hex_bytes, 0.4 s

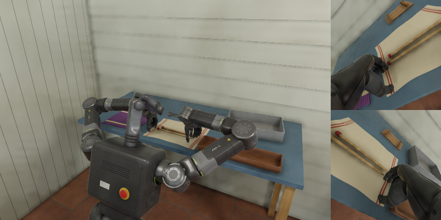R 139 685 1109, 0 100 0, 46 0 89, 44, tips 15 17 124, 21 76 125, 4 76 125, -12 77 122, -28 79 109. L -85 686 1227, 0 100 0, -46 0 -89, 44, tips 15 -17 124, 21 -76 125, 4 -76 126, -13 -77 121, -28 -79 109. Base. Camera 1570, 0 42 91, 100 0 0

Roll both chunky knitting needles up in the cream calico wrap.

8067FD99880080080089C8008008008008008008008008008008008008008008008038139937FE8027E38AB800800800800800800800800800800800800800800800800800800
